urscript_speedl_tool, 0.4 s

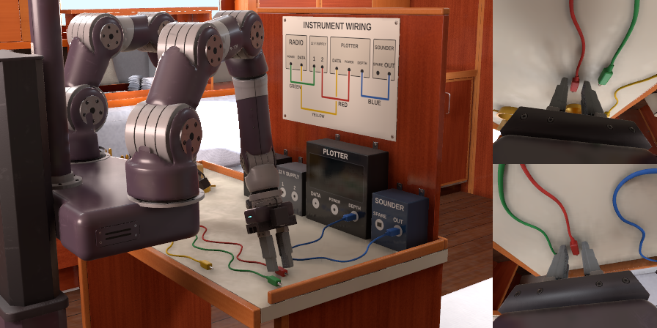R 62 535 1389, 19 94 -29, 84 0 54, 28. L -194 534 1781, -19 94 28, -83 -1 -55, 28. Base. Camera 1398, 0 23 97, 100 1 0

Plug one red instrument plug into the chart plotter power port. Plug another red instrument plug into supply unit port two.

speedl(in_tool([0.006, -0.001, 0.015, 0.00, 0.00, 0.00]), a=5) # right
rq_move(180) # right
speedl(in_tool([0.004, -0.001, 0.016, 0.00, 0.00, 0.00]), a=5) # left
rq_move(180) # left
set_base([0.000, 0.000, 0.000])
